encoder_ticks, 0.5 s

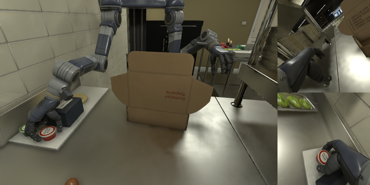R joints 31 48 -12 49 -19 -73 52, 586 -532 30, 0 1 -100, 32 -95 -1, 52, tips 15 12 125, 24 79 125, 6 79 125, -10 40 66, -21 39 59. L joints 20 14 -2 115 28 -72 -24, 527 241 166, 41 -9 -91, -89 19 -42, 72, tips 15 -4 125, 24 -90 125, 6 -90 125, -10 -40 66, -21 -39 60. Torso joints 690. Base. Camera 1059 -322 404, -85 25 -46, 28 96 0
2404,2595,1909,2609,1831,1220,2640,52,15,12,125,24,79,125,6,79,125,-10,40,66,-21,39,59,2278,2208,2023,3351,2366,1226,1776,72,15,-4,125,24,-90,125,6,-90,125,-10,-40,66,-21,-39,60,690,0,0,2048

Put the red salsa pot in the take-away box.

2404,2595,1909,2609,1831,1220,2640,28,15,14,125,24,69,125,6,73,126,-10,40,67,-21,39,59,2278,2208,2023,3351,2366,1226,1776,71,15,-4,125,24,-90,125,6,-90,125,-10,-40,67,-21,-39,60,690,0,0,2048
